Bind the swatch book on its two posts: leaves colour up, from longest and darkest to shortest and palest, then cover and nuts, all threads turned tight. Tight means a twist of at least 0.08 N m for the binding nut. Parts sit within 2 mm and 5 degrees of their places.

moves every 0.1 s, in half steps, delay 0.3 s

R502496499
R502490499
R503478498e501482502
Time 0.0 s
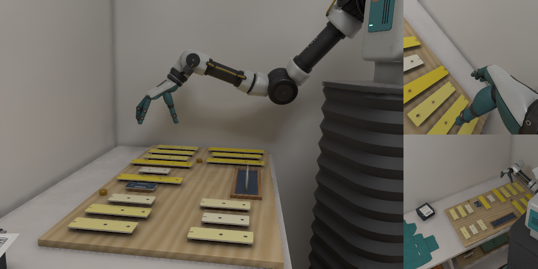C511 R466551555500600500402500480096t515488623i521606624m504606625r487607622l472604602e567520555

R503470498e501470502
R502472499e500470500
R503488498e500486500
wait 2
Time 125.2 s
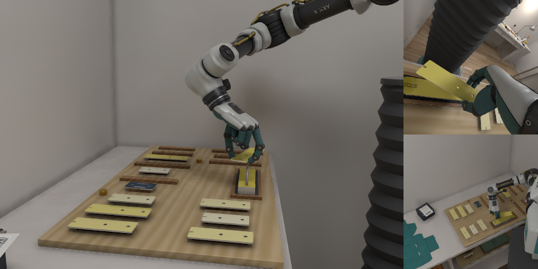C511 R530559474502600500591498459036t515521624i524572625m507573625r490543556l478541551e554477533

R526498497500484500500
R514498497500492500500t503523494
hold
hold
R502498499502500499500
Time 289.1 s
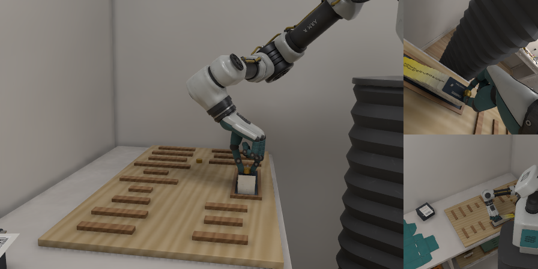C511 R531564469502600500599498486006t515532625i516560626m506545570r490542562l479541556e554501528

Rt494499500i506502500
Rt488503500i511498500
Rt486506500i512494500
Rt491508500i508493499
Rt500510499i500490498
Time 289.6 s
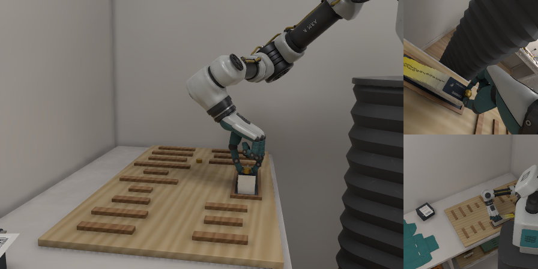C511 R531564469502600500599498486012t512528624i519565626m506545570r490542562l479541556e554501528

Rt509514498i494486496
Rt513515497i493484495
Rt514509498i495489496
Rt514510498
Rt514511497i495489495
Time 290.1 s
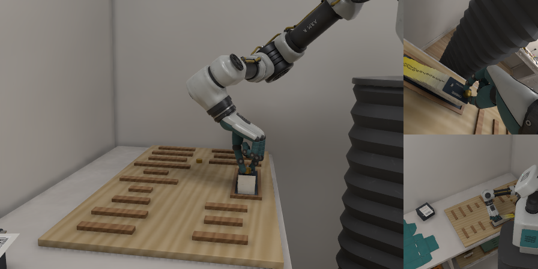C511 R531564469502600500599498486000t503537624i526556625m506545570r490542562l479541556e554501528

Rt513512496i494488494
Rt513514495i494487494
Rt512515494
Rt511517494i497485494
hold
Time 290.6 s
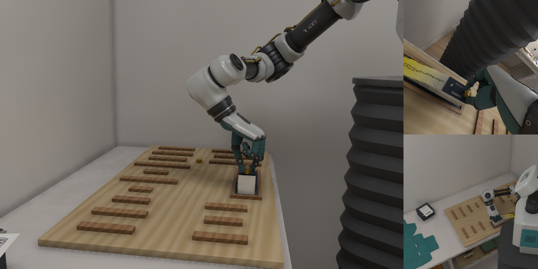C511 R531564469502600500599498486002t508534625i524558626m506545570r490542562l479541556e554501528

Ri500484494
Rt502499499i499502500
Rt501496499i499505500
Rt500496499
Rt496498500i504503500
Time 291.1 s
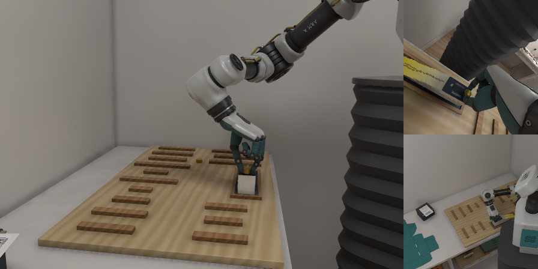C511 R531564469502600500599498486006t516532625i516561626m506545570r490542562l479541556e554501528

Rt490501500i509499500
Rt486505500i512495500
Rt488507500i511494500
Rt497509500i504492499
Rt507513499i497488497
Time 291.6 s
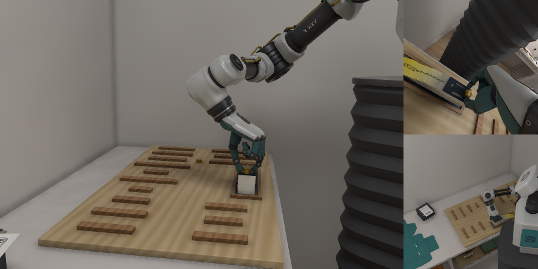C511 R531564469502600500599498486011t509529624i522564626m506545570r490542562l479541556e554501528

Rt512515497i492484495
Rt514510498i494489496
hold
Ri495489495
Rt513512496
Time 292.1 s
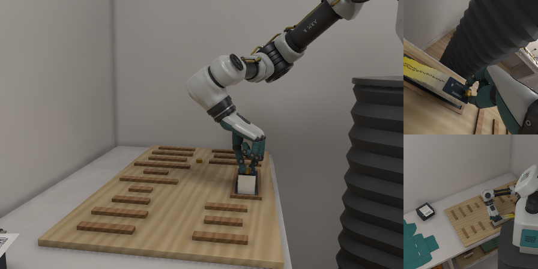C511 R531564469502600500599498486000t504538624i526556625m506545570r490542562l479541556e554501528

Rt513513495i495487494
Rt512515494i495486494
hold
Rt510517494
Ri500484494
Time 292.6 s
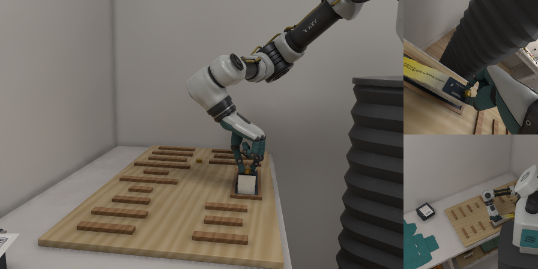C511 R531564469502600500599498486003t509534625i523559626m506545570r490542562l479541556e554501528

Rt503500499i498501500
Rt502498499i498504500
Rt502496500i499505500
Rt498497500i501503500
Rt492499500i507501500
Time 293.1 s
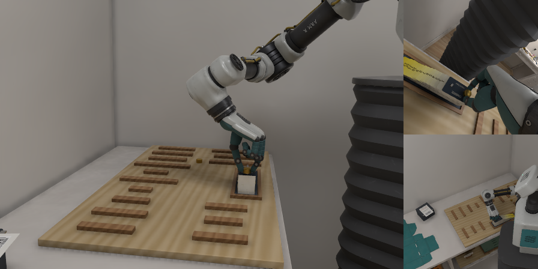C511 R531564469502600500599498486007t515531624i516562626m506545570r490542562l479541556e554501528

Rt487504500i512497500
Rt487507500i512494500
Rt494508500i507493499
Rt503511499i499489498
Rt511514498i494485496
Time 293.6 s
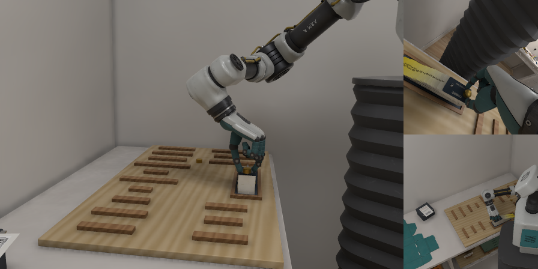C511 R531564469502600500599498486009t506530624i525563626m506545570r490542562l479541556e554501528

Rt512515497i493485495
Rt513510499i494489496
Rt513510498i494489495
Rt514511497
Rt513513495i495488494
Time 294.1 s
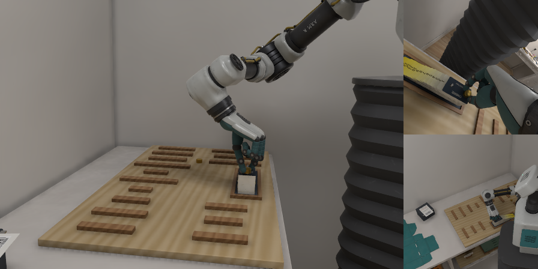C511 R531564469502600500599498486000t504537624i527555626m506545570r490542562l479541556e554501528

Rt513515494
Ri496486494
Rt511517494i497485494
Ri498484494
Rt508518493
